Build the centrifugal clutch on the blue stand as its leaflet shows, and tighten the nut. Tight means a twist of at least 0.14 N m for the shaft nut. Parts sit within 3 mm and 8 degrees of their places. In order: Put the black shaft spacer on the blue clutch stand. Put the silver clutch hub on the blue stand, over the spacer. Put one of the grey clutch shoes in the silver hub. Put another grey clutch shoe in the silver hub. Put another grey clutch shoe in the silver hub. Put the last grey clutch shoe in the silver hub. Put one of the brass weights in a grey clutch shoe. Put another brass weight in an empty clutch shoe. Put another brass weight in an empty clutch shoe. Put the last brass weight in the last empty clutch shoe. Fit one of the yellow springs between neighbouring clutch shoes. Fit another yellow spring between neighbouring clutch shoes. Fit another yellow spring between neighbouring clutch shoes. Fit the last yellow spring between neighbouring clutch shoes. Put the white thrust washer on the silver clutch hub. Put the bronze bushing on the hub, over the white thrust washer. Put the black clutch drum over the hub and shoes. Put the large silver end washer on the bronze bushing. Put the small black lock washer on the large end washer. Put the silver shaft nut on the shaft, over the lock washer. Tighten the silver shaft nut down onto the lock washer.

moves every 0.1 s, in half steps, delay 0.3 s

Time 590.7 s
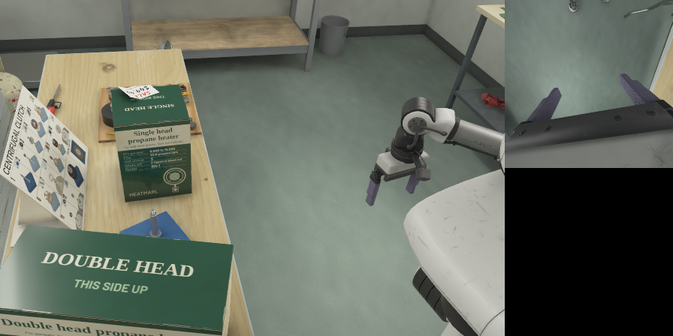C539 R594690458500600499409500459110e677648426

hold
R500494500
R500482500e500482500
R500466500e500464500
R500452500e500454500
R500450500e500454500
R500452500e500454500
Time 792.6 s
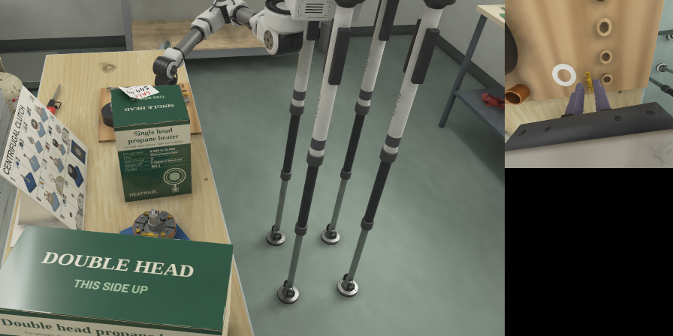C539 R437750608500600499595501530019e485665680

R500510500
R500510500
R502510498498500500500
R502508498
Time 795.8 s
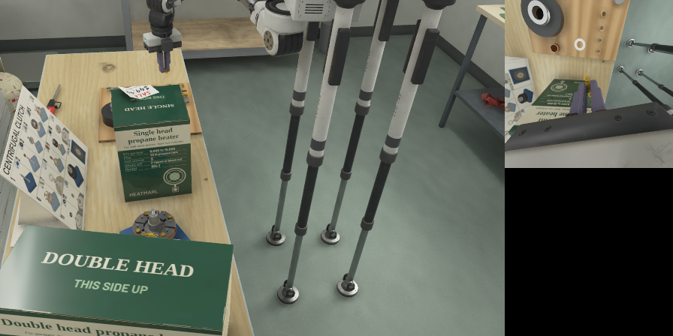C539 R438685599500600499583500555009e483632675

R506488390500482500500
R508496390498482500500e434488423
R508500390498482500500e436494419
R510502390498484500500e442492411
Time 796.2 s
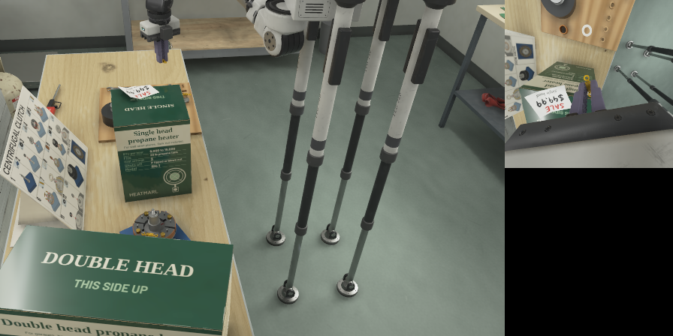C539 R439674581500600500575500566009e471624662

R510500388500484500500e448490409
R510500390500482500500e452494403
R508500390498482502500e458496401
R508502390498484502500e466498399
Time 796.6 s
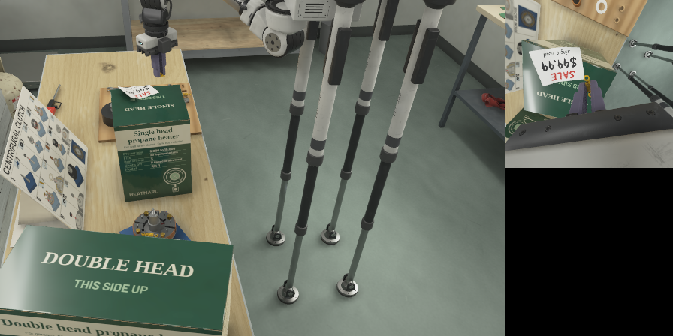C539 R441674557501600499566500575009e458623643

R510500390498484500500e472500397
R510500390500482500500e478504396
R510500390500482500500
R510504390498482500500
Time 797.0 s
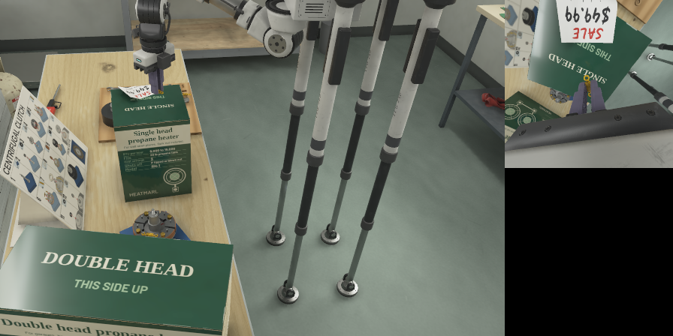C539 R443674534500600499556500583009e450622620

R508506392498482502500
R508514396498484502500
R508538406500484500500
R506564420500482500500
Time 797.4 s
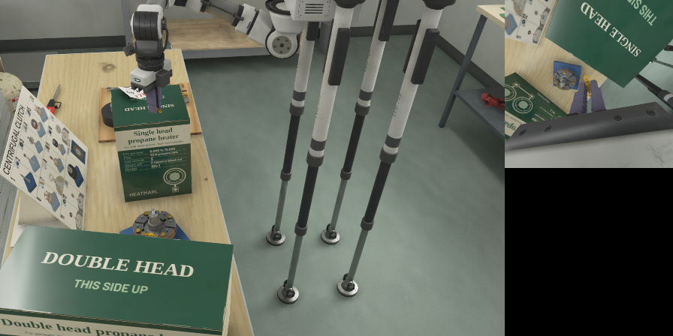C539 R445674510501600499544500590009e448623597

R503586440498482500500
R503600456498482502500
R501606466498484502500
R503608472500484500500
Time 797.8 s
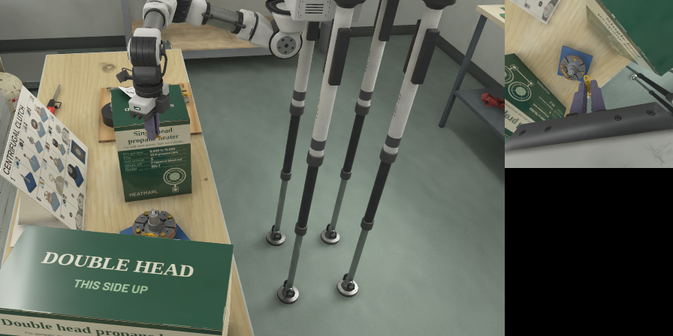C539 R447683491501600500532500595009e449631580

R500608480500482500500
R500608488498484500500
R500600496498488500500
R502588500
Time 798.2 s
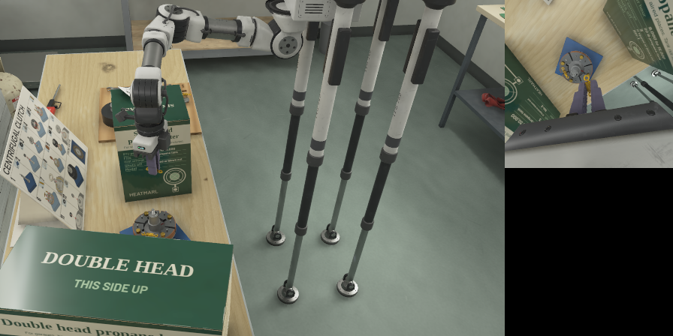C539 R447706484501600500520500598009e448643573

R500572500500498502500
R500556500
R500536500
R500522500
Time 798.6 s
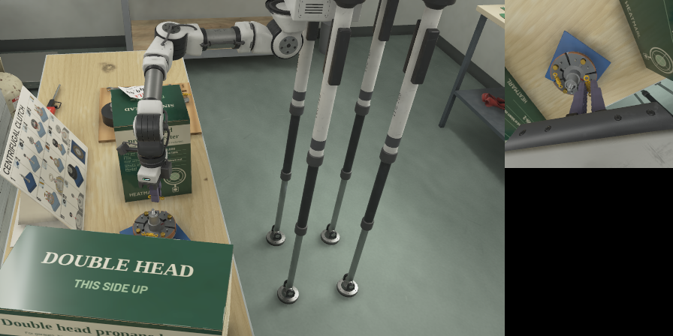C539 R447727483501600499513501599009e448652571

R498510500
hold
hold
hold
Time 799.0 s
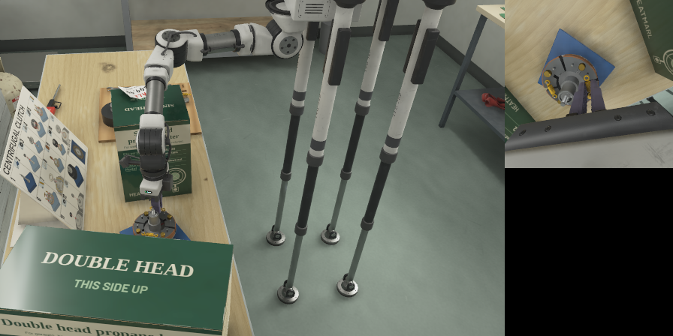C539 R447734482500600499512501599009e448655571

hold
R502502502
R502506502500502500500
R502510502
R502512502
R502512500
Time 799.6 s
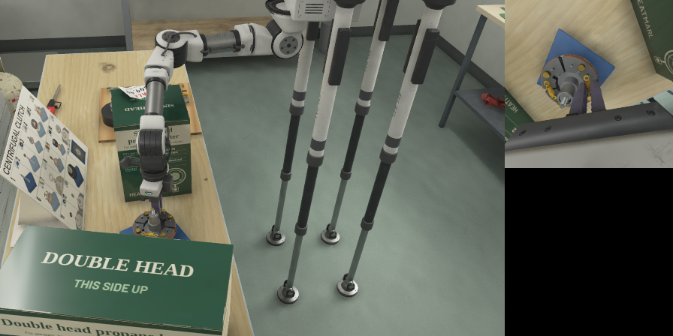C539 R447734483500600499513501599009e448656571

R500512500
R500512500
R500508500
R500504500
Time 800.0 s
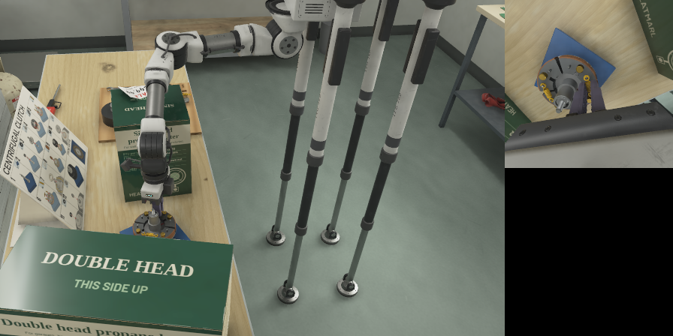C539 R448737483500600499513501599009e448657571

hold
hold
R500502500500500500510
R500502500500500500507
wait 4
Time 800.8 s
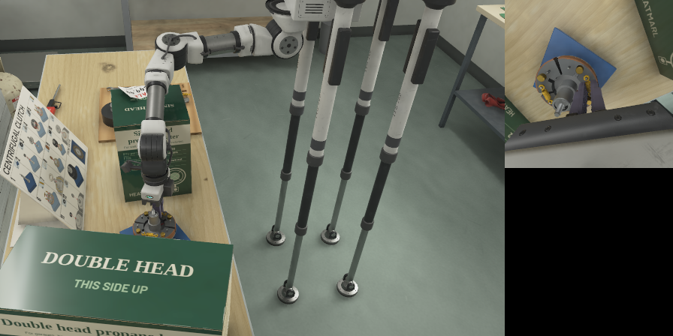C539 R448738483500600499513501599009e448657571

hold
hold
hold
hold
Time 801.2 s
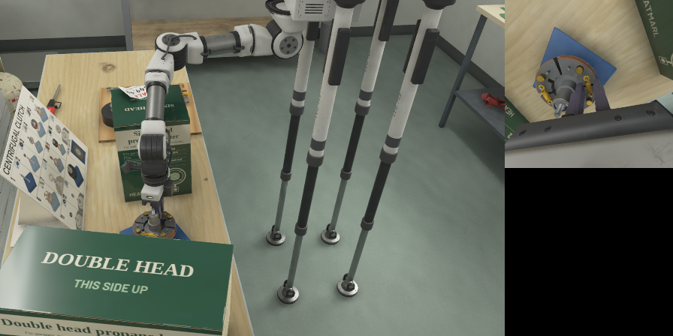C539 R448738483500600499513501599016e448658571

R500490500
R500476500
R498454500
R498432500e498472504
R500412500
R500398502500500498503
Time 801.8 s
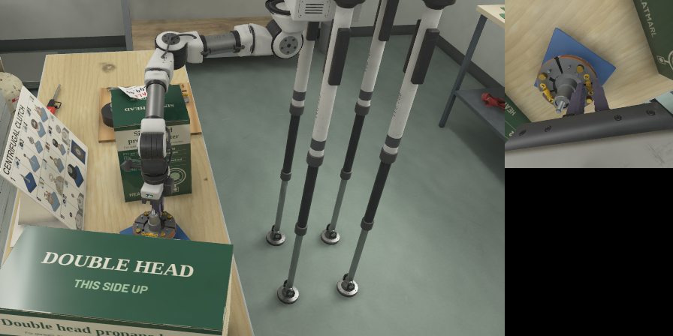C539 R447735483500600499513501599016e448655571

R500390506500498498500
R500388512502496500500
R500390520502496500500
R497394528500496500500
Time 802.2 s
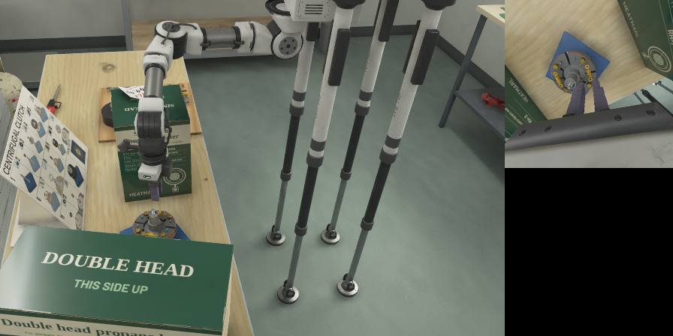C539 R447715483501600499513501599016e448645574

R497396536500496500500
R497400546500496500500
R495414564500496498500
R492434582500496498500
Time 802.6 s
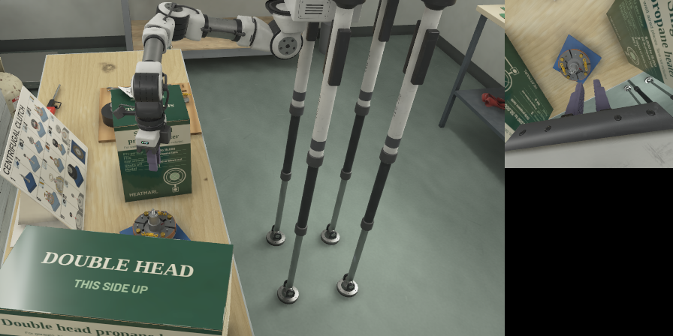C539 R447692488500600499510501599019e448633580

R492462598500496500500e492482592
R492486606502496500500e492498604
R492498610502496498500
R492502612500496498500
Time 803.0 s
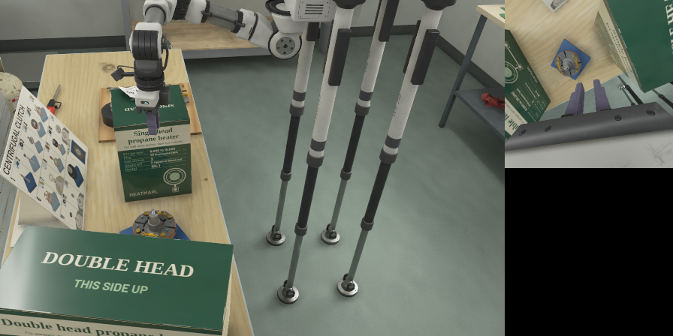C539 R446675503500600498507502600019e448625596

R492500614500496500500
R492500614500496500500
R492502612500496500500
R492502612502496498500
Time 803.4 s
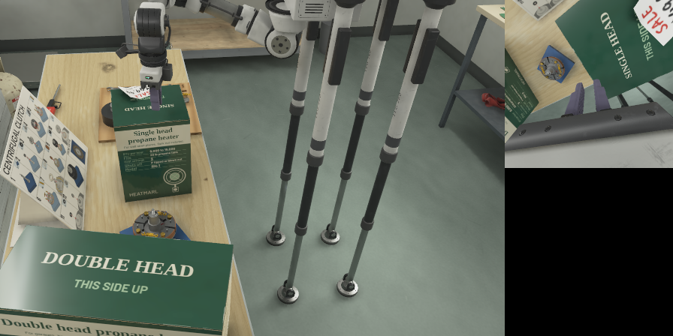C539 R445674527500600498504502600019e449625620

R492502612502496498500e536522599
R492502612500496500500
R492502612500496500500
R492500614502496500500
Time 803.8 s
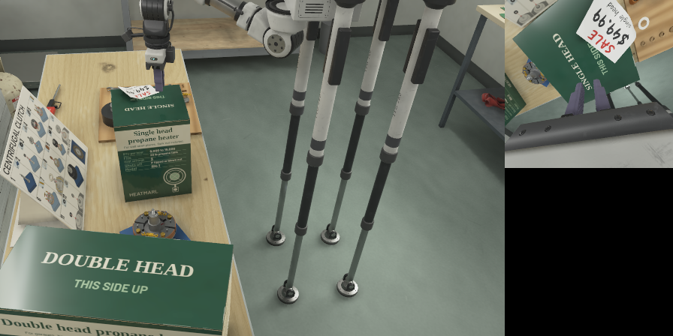C539 R443674551500600499501501600019e456628643

R492500614502496498500e570506587
R492502612500496498500e580494582
R494510610500496500500
R494520608502496500500
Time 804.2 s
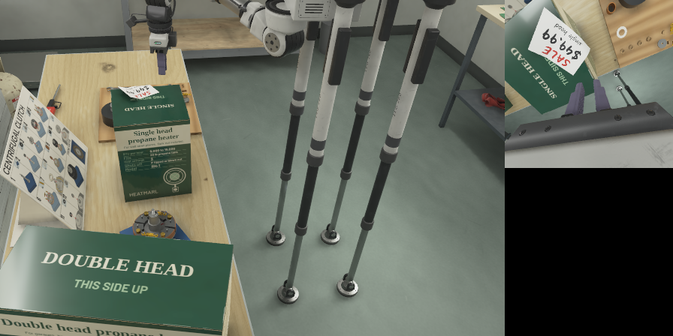C539 R442674575500600499498501600019e469632663

R494540602502496500500e579510558
R494556596502496500500e577508550
R496566590502496500500
R496572586500496500500
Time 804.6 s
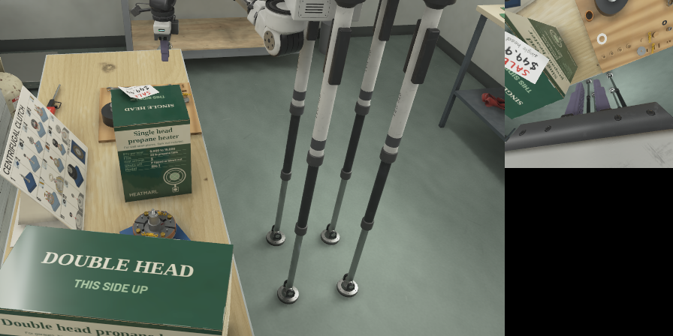C539 R440677598500600498495502600019e486634678

R494574584500496500500
R496574584500496500500
R496574584502496500500
R496574584502496500500
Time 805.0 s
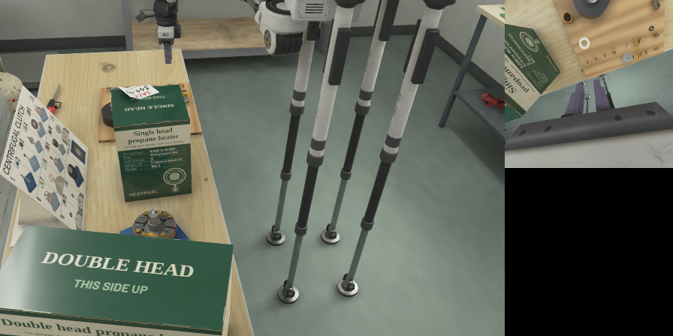C539 R439692618501600498491502600019e500643686

R496574582500496500500
R496574584500496500500
R496574584
R498574582502496500500
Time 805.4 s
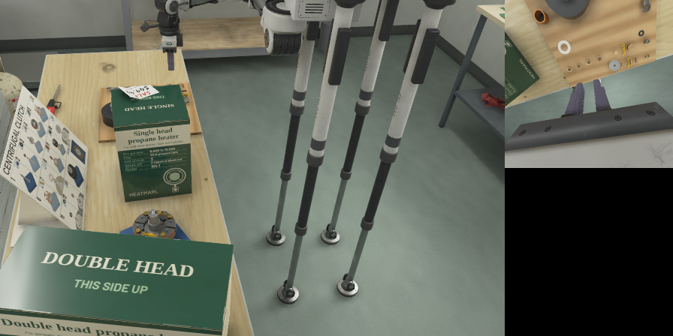C539 R438708636501600499488502599019e511652691

R498578578
R497580572500496500500e528544503
R497582554500496500500
R499582536
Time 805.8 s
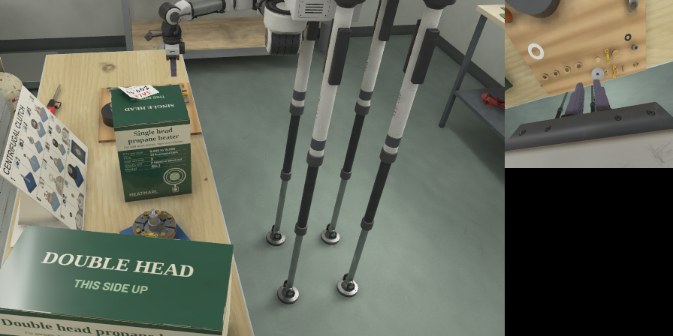C539 R438724653501600499485501599019e519660692

R500572518502498502500
R500558506
R500538502500498500500
R500522500
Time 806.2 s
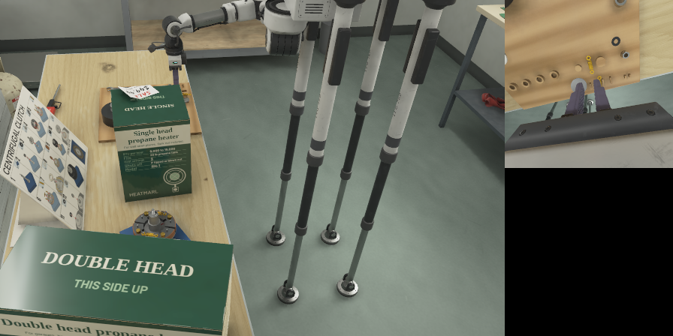C539 R437742664501600498483502599019e521669692

R498510500
hold
hold
hold
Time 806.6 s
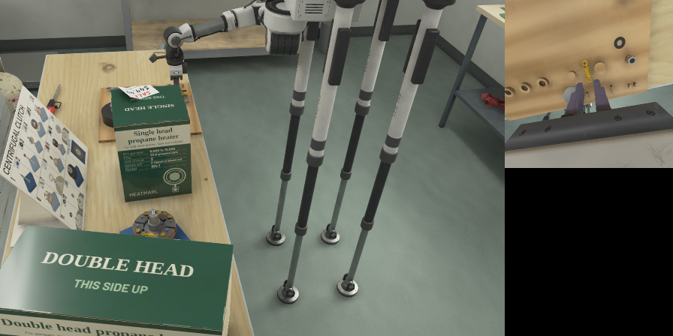C539 R437749664501600498482502598019e520671691

hold
R498500494500500500521
R494500488
R490502482
R488502480502500502500
R488502478
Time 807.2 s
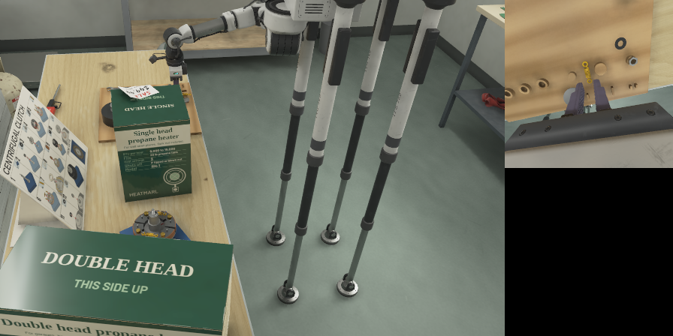C539 R437749663501600499482502598019e519671691

R488504478
R492508486
R496510494
R498506498
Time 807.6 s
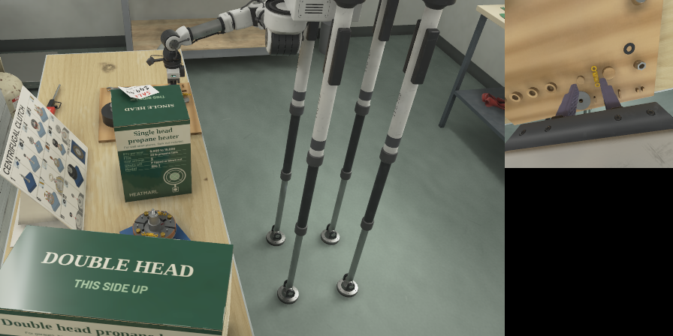C539 R434749659500600499482501598040e516672691

hold
hold
hold
R500504500
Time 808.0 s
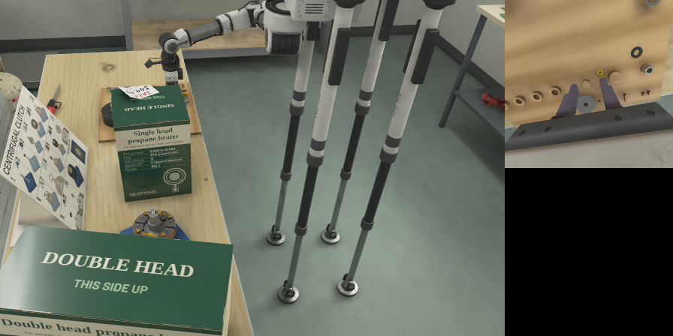C539 R433751658500600499482501598040e515673690

R500508500
R496506498
R492502498
R490502498
R488502498
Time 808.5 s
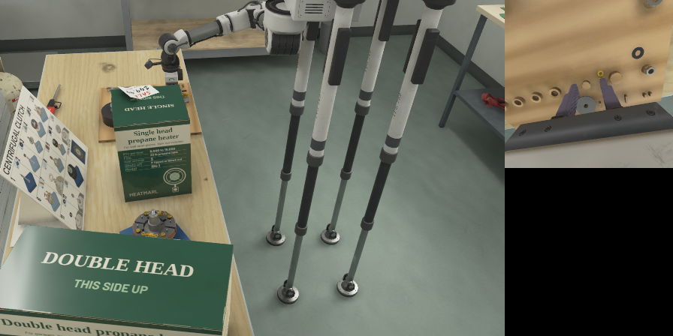C539 R433752658500600499482501598040e515673690

R488502498
R488502498
R490502498
R490502498e492508496
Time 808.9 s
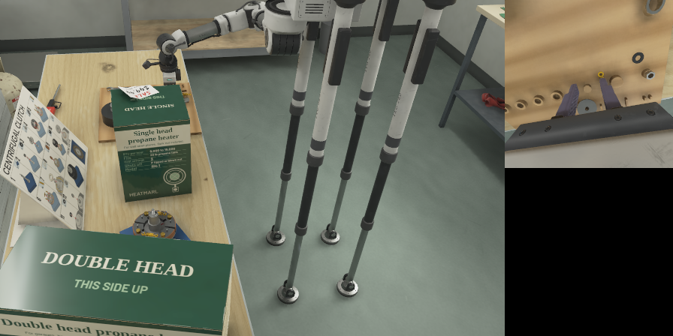C539 R431752657500600499482500598040e512673689

R490502498e492508496
R488502498e488504496
R488502498e492502498
R488502498
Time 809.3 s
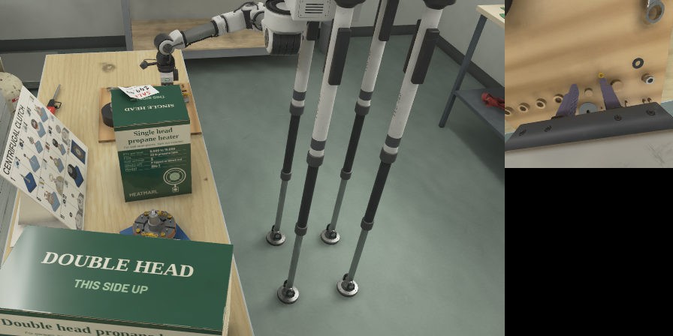C539 R429752657500600500482500598040e510674689

R490502498
R490500498
R494496498
R496492500
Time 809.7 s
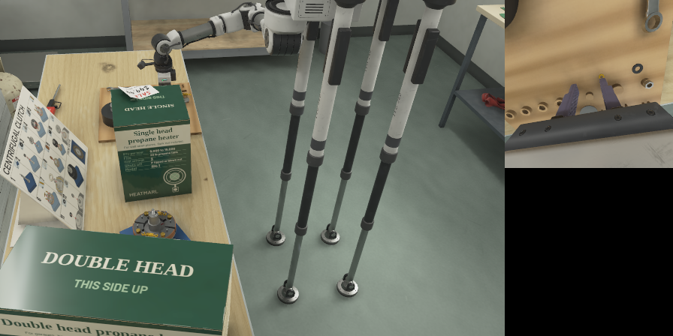C539 R426752656500600500482500598040e508674688

hold
R500498500
hold
hold
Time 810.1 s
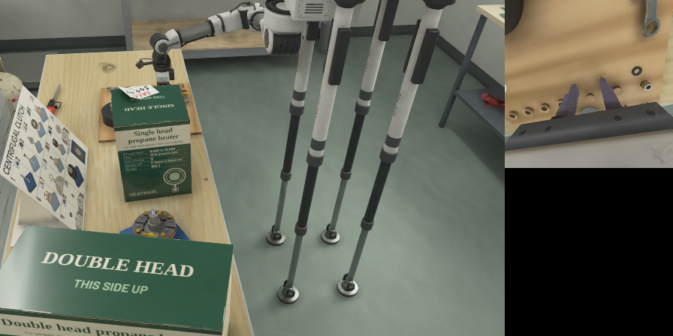C539 R425751656500600499482501598040e507674688

R500490500
R500478502
R498466512
R498464522500500500478
R495486528
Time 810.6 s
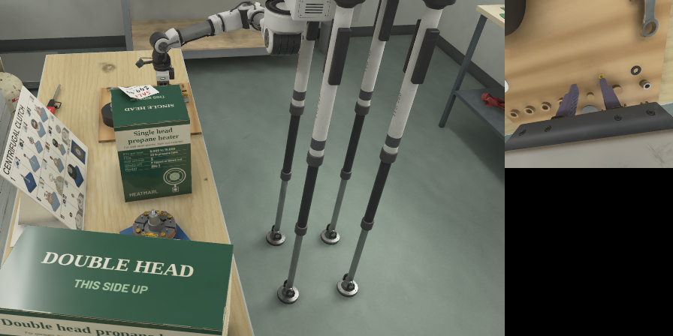C539 R425749656500600499482501598040e508673688

R495514528
R498524518
R500518506
R500510500
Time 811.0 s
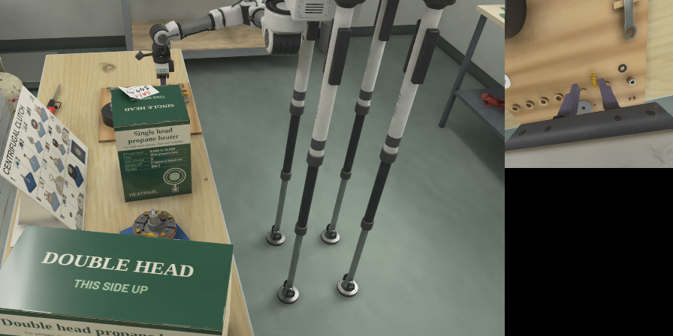C539 R425746661500600499482500598022e509671689

hold
hold
hold
hold
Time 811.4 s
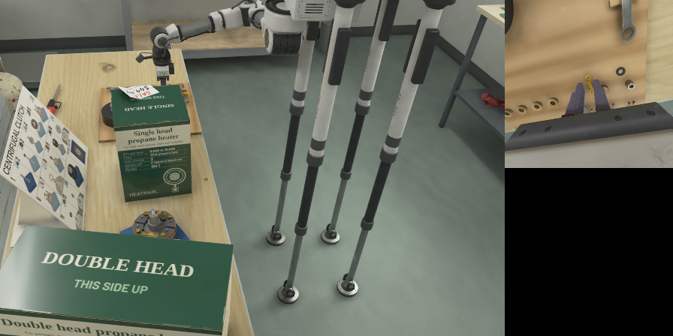C539 R424748662500600499482500598018e509672689

R502502500
R502506502
R504508502
R504510502
R504512500
R502512500
R500512500
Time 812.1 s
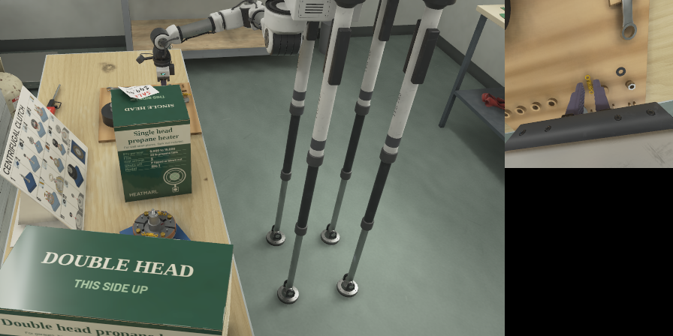C539 R425750663500600499482500598018e509673689

R500510500
R500510500
R500510500
R500508500
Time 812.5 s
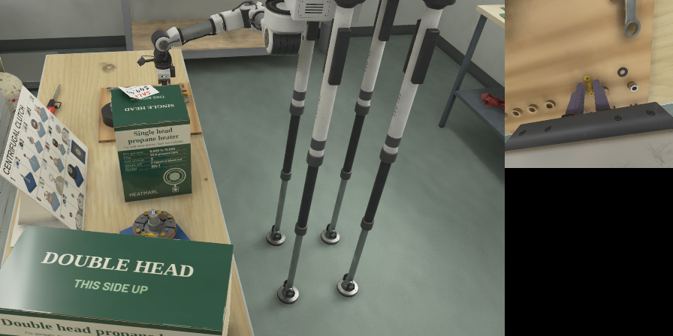C539 R425752663500600499482500598018e509674689

hold
hold
R500500500500500500482
hold
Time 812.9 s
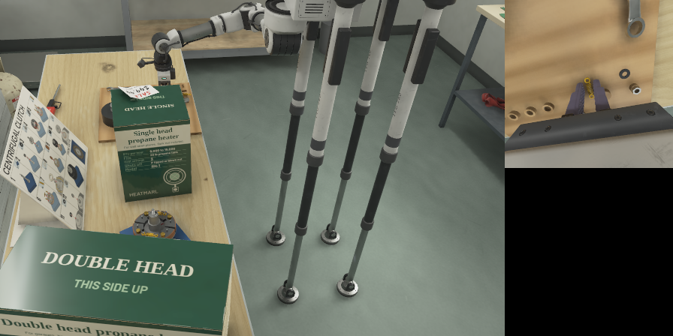C539 R425754663500600499482500598018e509675688

hold
hold
hold
hold
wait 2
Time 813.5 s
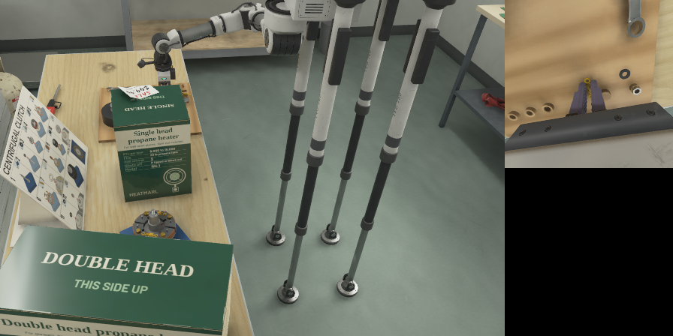C539 R425754663500600499482500598009e509675688

R500490500
R500476500
R500454500
R500434498500496500500e504474506
R500416490500492500500
R502404478500488500500
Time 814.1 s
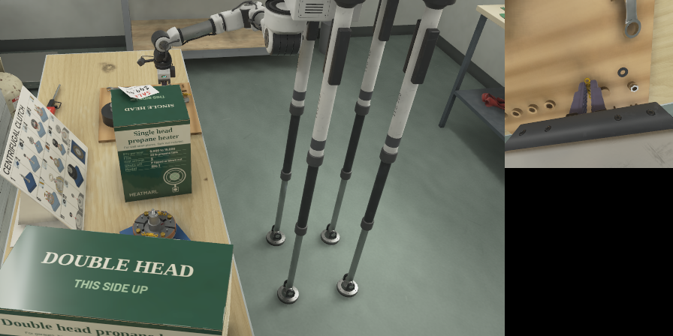C539 R425749663499600500482500598009e509672689

R507404456500484500500
R509412438498484500500
R510422424498484498500
R512426420500484498500
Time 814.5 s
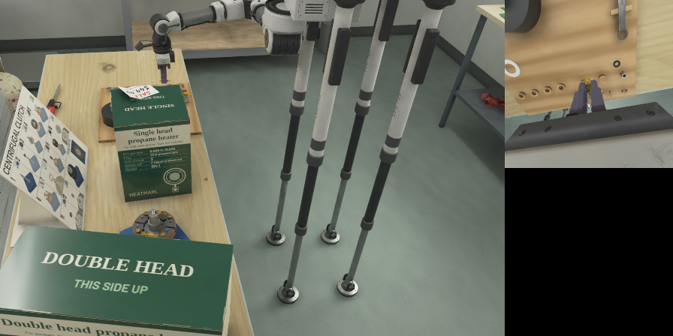C539 R426730657499600500474500597009e510663690

R512428418500484500500
R512428416500484500500
R514430416500484500500e462470485
R514430416498484500500
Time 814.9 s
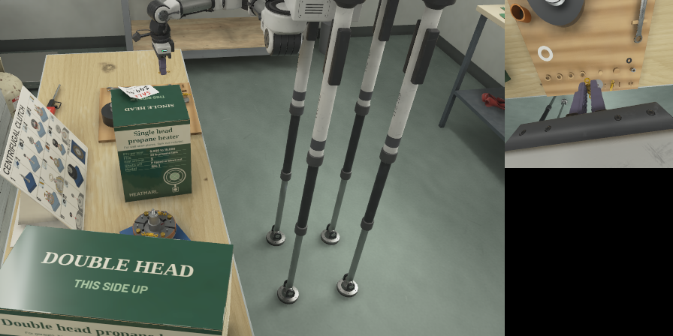C539 R429713641499600500462500593009e505654689

R514430418498484500500
R512428418498484498500
R512428416500484498500
R512430416500486500500
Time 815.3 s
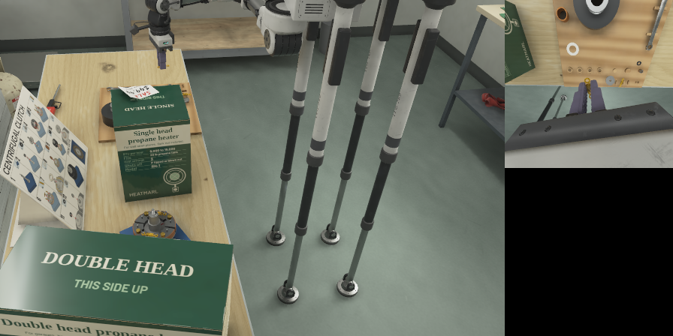C539 R432698623499600499452500587009e496647686

R514432414498484500500
R514434412498484500500
R516446406500484500500
R516462400500484500500
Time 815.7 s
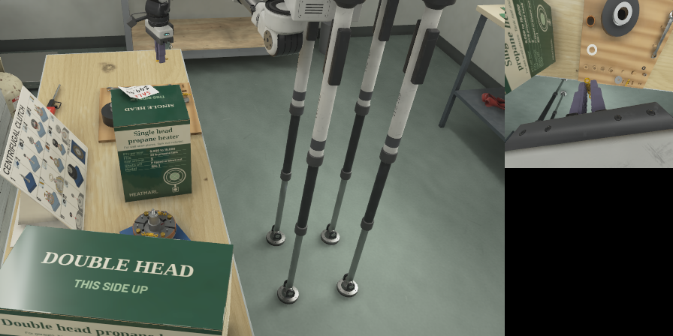C539 R434683605500600499442500581009e486637678

R516480394498484500500
R516492392498484500500e433486429
R516498390500484500500e434488423
R516500390500486500500
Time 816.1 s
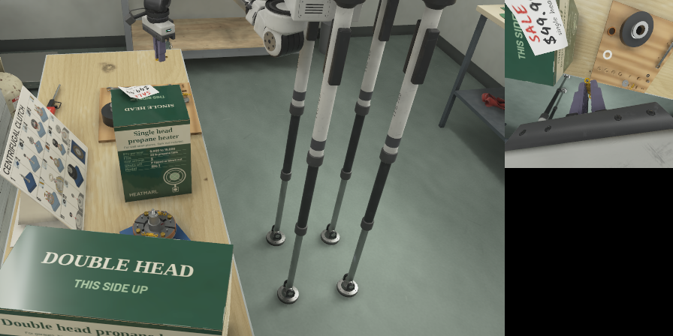C539 R438674584500600499432500574009e473630666

R518500390498486500500
R518498390498484500500
R518500392500484500500
R518500390500484500500
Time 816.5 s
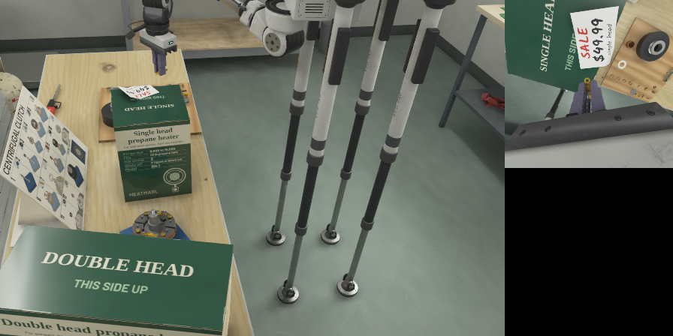C539 R442674560500600499425501566009e459626648

R518500390498484500500
R518500390498484500500
R518502392498484502500
R518502392500484502500
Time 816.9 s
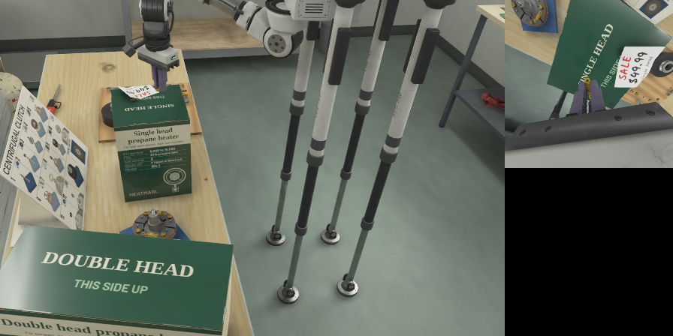C539 R445673537501600500417501556009e451624626

R518502392500484500500
R518504392498484500500
R518514394498484500500
R516530398500484500500
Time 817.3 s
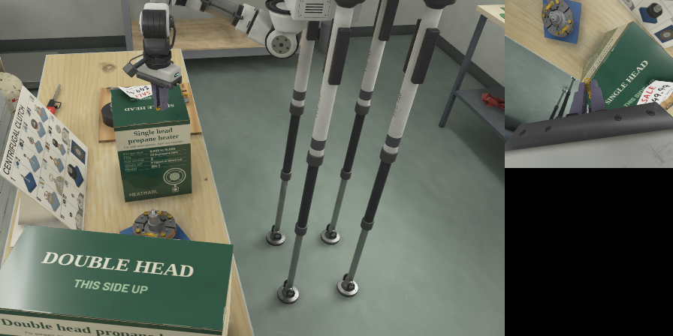C539 R449674513500600500411500546009e448624603

R514552408500484500500
R512570420498486500500
R511582430498486500500
R509588434498484502500
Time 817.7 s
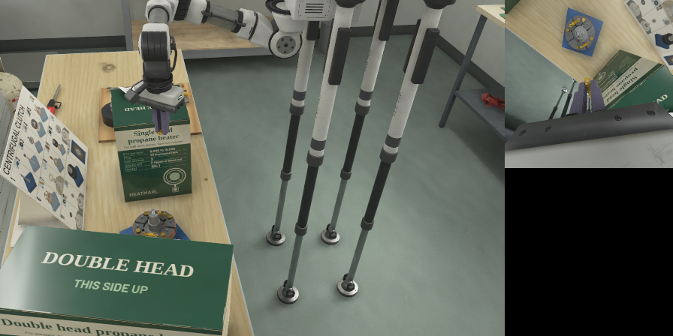C539 R453680491501600500406501535009e449628581

R509594438500484502500
R507598446500484500500
R505602462498484500500
R502606478498486500500
